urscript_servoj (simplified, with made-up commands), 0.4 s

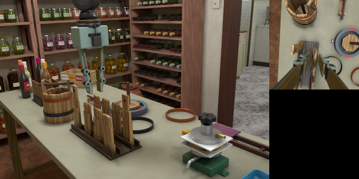R joints -26 56 66 -1 58 44, 915 433 962, 0 -1 -100, -30 -95 1, 34. Torso joints 153. Base. Camera 173 1146 1243, 58 -77 -28, -80 -59 -4
servoj([-0.4588, 0.9727, 1.1509, -0.0148, 1.0204, 0.7708])
rq_move(206)
set_torso([0.153])
set_base([0.000, 0.000, 0.0000])

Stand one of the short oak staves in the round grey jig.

servoj([-0.4537, 0.9731, 1.1565, -0.0054, 1.0116, 0.7634])
set_base([0.000, 0.000, 0.0001])
